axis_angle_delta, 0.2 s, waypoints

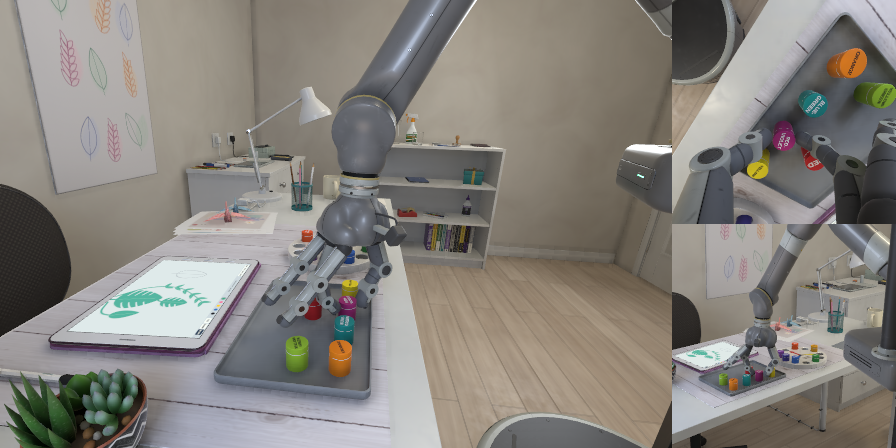R 533 296 45, 2 5 -100, 52 85 5, 30, tips 0 -28 176, 30 121 160, 0 25 178, -30 124 158. Base. Camera 323 730 323, 46 -84 -30, -87 -49 3

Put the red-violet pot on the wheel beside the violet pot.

position: 0.0 0.0 0.0; gripper: 2.5; thumb: 0.0 0.2 -0.1; index: 0.0 0.3 -0.4; middle: 0.0 -0.3 0.0; ring: 0.0 0.2 -0.1
base: 0.0 0.0 0.0
